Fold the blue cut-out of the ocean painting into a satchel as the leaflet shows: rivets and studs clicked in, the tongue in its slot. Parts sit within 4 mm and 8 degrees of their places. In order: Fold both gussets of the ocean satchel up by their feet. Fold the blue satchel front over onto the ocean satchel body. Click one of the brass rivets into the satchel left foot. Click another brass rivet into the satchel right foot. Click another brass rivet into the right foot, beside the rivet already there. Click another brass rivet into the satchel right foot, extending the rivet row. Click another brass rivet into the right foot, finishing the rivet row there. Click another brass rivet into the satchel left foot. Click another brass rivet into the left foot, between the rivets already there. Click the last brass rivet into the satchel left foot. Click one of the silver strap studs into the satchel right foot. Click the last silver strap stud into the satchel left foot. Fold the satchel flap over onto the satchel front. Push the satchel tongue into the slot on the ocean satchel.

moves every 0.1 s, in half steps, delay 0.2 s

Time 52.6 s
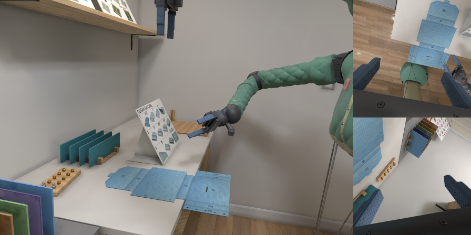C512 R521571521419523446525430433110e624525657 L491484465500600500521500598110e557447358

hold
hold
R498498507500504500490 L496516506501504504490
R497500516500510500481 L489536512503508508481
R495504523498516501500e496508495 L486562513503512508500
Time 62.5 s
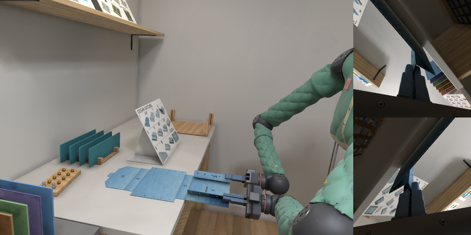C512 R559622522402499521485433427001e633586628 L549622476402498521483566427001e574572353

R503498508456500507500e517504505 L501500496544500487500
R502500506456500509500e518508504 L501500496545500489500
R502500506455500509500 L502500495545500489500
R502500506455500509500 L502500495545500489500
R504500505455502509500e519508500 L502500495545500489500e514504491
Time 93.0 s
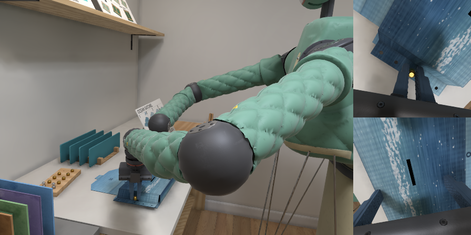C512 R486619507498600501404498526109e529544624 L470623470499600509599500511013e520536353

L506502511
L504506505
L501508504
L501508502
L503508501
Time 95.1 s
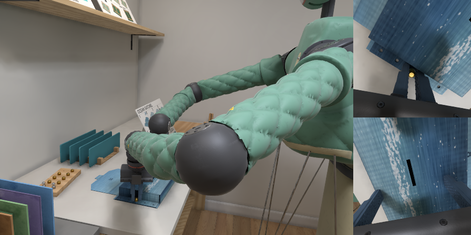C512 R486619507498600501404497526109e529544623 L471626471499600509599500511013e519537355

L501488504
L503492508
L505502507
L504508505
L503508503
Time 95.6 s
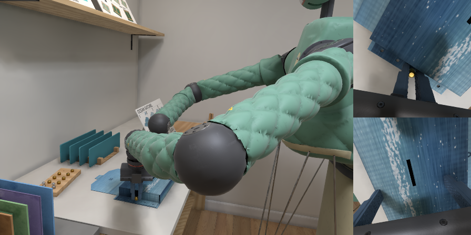C512 R486619507498600501404498526109e529544624 L471626472499600509599500511013e519537355

L503506501
L503508501
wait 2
L503498503
L503490501
L501488502
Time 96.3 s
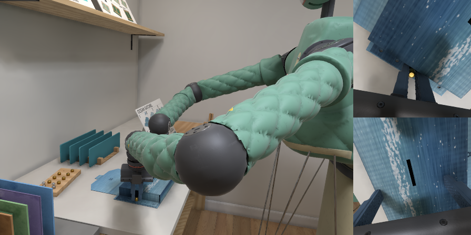C512 R486619507498600501404497526109e529544623 L471626472499600509599500511013e519538355

L500492500
L500502500
L501508502
L503508501
L503506501
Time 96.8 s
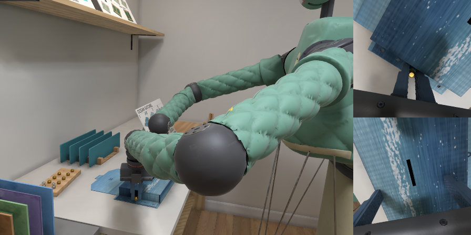C512 R486619507498600501404498526109e529544624 L470626472499600509599500511013e519538355

L503508501
hold
hold
L503498501
L504490501
L506488500
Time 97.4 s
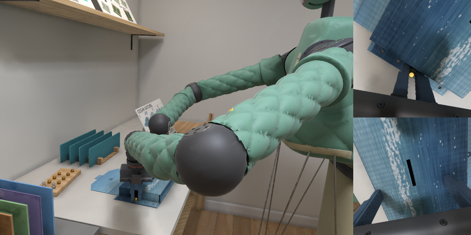C512 R486619507498600501404497526109e529544623 L470626472499600509599500511013e519538355

L508492499
L507502502
L503508501
L501508502
L503506501
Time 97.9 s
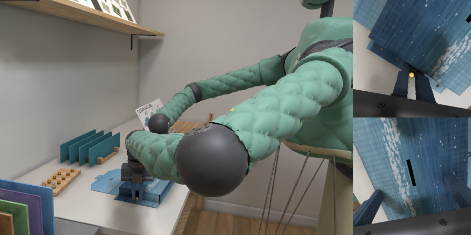C512 R486619507498600501404498526109e529544624 L471626472499600509599500511013e520538355

L503508501
hold
hold
L503498501
L503490501e492494507
L498488501
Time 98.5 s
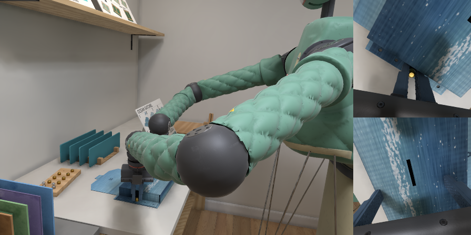C512 R486619507498600501404498526109e529544623 L471626472499600509599500511013e520538355

L496492501
L498502501
L501508502
L503508501
L503506501
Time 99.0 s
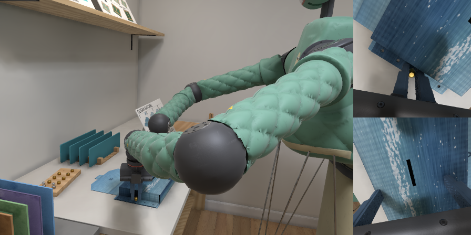C512 R486619507498600501404498526109e529544624 L470626471499600509599500511013e519537355

L503508501
hold
hold
L503498501
L503490501
L506488500
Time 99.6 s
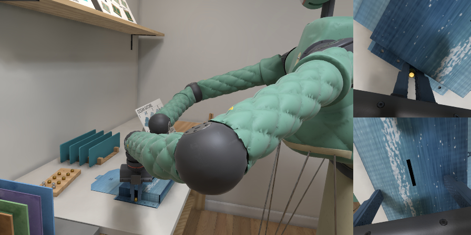C512 R486619507498600501404497526109e529544623 L470626472499600509599500511013e519537355

L508492499
L506502500
L504508501
L503510501
L501506502
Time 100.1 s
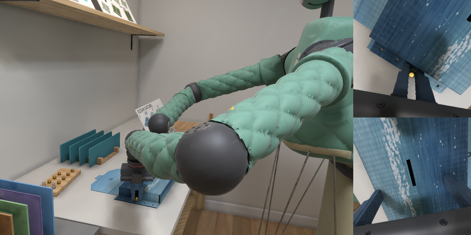C512 R486619507498600501404498526109e529544624 L471626471499600509599500511013e520537354

L501508502
hold
hold
L503498501
L501490504
L500488506
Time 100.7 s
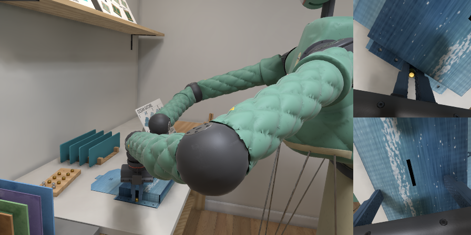C512 R486619507498600501404498526109e529544623 L471626471499600509599500511013e520537354

L499492509
L500502506
L501508504
L503508503
L503506503
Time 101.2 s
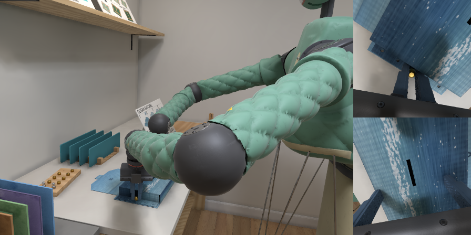C512 R486619507498600501404498526109e529544624 L471626472499600509599500511013e519538355

L503508503
hold
hold
L503498503
L503490503
L505488502
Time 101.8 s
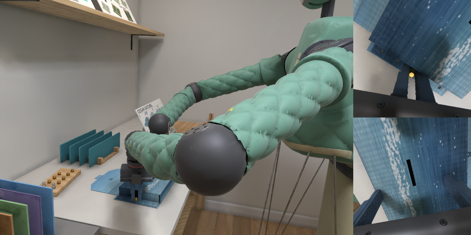C512 R486619507498600501404497526109e529544623 L471626472499600509599500511013e519538355

L509492501
L509500501
L505508502
L503508503
L503506501
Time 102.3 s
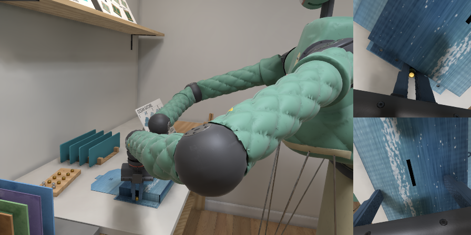C512 R486619507498600501404498526109e529544624 L471626472499600509599500511013e519538355

L503508501
hold
hold
L503498501
L503492501500502500500
L500490500500514500500
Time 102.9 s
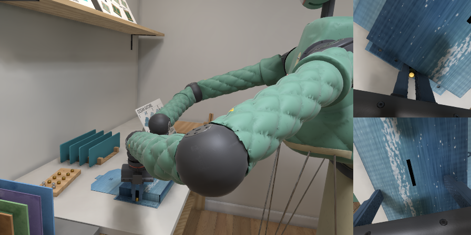C512 R486619507498600501404498526109e529544623 L471626472499600509599500511013e519538355

L498490501500526500500e488490508
L500496500500520500500
hold
hold
L503498501
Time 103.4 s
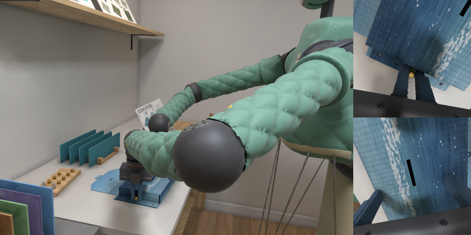C512 R486619507498600501404498526109e529544624 L471625472500600509600500497013e519536355

hold
hold
L503498501498496501500
L503500501500492500500
L503502501500494500500
L503504501
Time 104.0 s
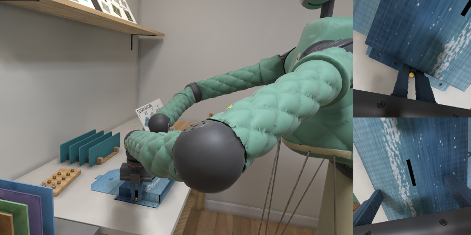C512 R486619507498600501404498526109e529544624 L471626472500600509600500500013e519537355

L501504502
L501506502
hold
hold
L501506502
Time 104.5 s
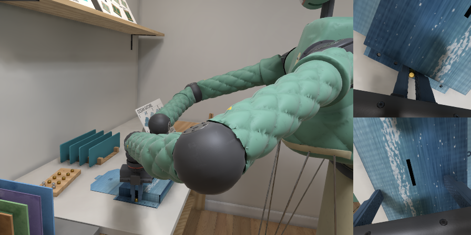C512 R486619507497600501404497527109e529544624 L471627472500600509600500501013e519537355

L501508502
L503510501
L503512501
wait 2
L502514499500500500510
L502512499
L502506499496510501500
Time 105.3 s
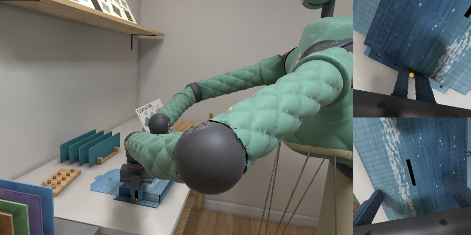C512 R486619507498600500404497527109e529544623 L471627472500600509600500501013e519537355

L506496504492520503500
L505488507492524503500
L506480506492526503500
L506476506492526501500
L505478507492524501500
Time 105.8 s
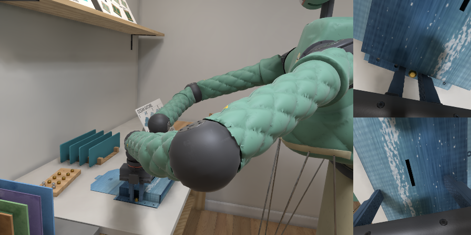C512 R486619507498600501404498526110e529544624 L471626472500600504599501484022e517536357

L504486505496514501500
hold
L501494502500500500477
L501496502
hold
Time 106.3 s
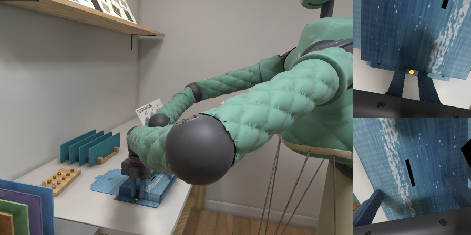C512 R486619507498600501404498526110e529544624 L471623472500600500596500473022e515535359

hold
L503504503
L503514503
L503520503
L503520503
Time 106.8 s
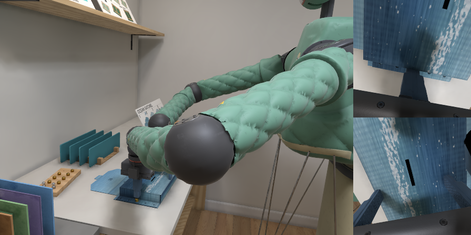C512 R486619507498600501404498526109e529544624 L471624472499600500596501473000e515535359

L503524503
L503528503
L503528503
hold
hold
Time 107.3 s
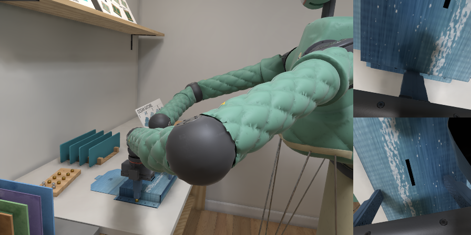C512 R486619507497600501404497526109e529544623 L471625472499600499596500473000e515536359

L503506501502500499522e497500503
L502482499e499488496
L502446499e499478492
R503504501 L497418503
R504494501 L467428522
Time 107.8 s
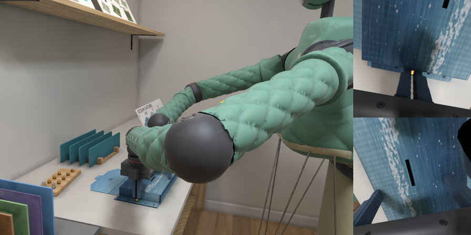C512 R485619507499600501404499526110e529544624 L471620472500600500596500473022e514533358

R504484501503502508492 L431446545498500501500
R505484502503500514500 L407476560496500501500
R508488504505500521478 L394494567496500501500e436504596
R514492504508500529500 L396504566496500501500
R515490501510500535486 L395502564497500503500
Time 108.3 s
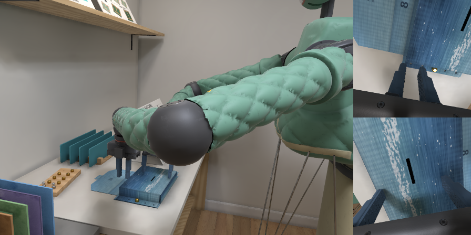C512 R486617507489599503404488527087e529543624 L451610484500600498596500473022e504530372

R518490502510500535500 L399504563497500503500
R517490500510500535486 L396504561497500503500e451508616
R518492502510500535500 L397504563497500503500e454506624
R518490502511500537486 L391504565497500503500e459508633
R518490502511500537500 L391506565495500504500e464510641
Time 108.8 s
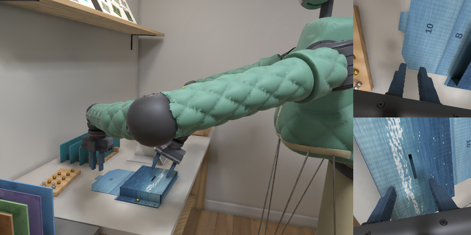C512 R490615507458590512413456524059e528541623 L422611501499600495596500473022e491531399

R517488500510500535486 L395504564e471508648
R518488502510500535500 L413504556497500503500
R518488502510500535492e490502478 L433500540
R519498500508500529500e490506478 L464500523
R513506500505500521500 L491496505499500503500
